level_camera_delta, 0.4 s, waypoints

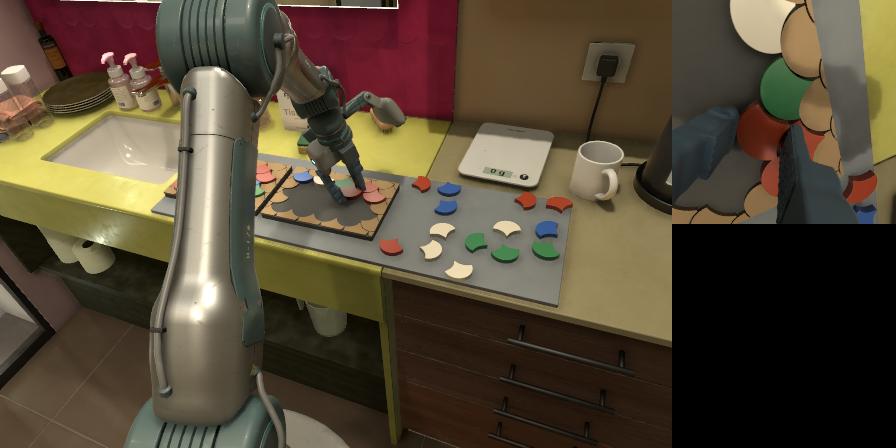R -31 635 825, 23 96 14, 82 -27 51, 37. Base. Camera 1500, -8 67 74, 99 12 0

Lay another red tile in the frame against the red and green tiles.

R502500501501501500510 B500500500
